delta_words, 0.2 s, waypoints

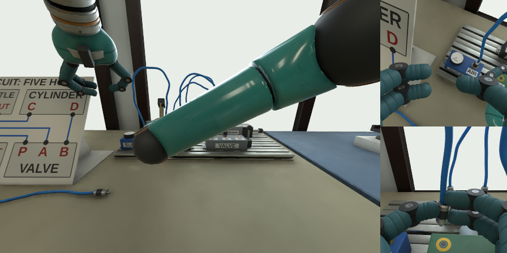R -87 116 456, -7 6 100, 100 -1 7, 5, tips 0 -12 129, 12 9 131, -12 10 131. L -215 8 335, -29 70 65, 91 -1 42, 24, tips 0 21 129, 12 -20 130, -12 -20 130. Base. Camera 232, 0 28 96, 100 0 0

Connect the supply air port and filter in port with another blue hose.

R left 2 down 12 near 6 tipnear 2 tipright 4 close 5t500508495i500494497m500491495 L close 1t500500500i500500500m500500500 B500500500
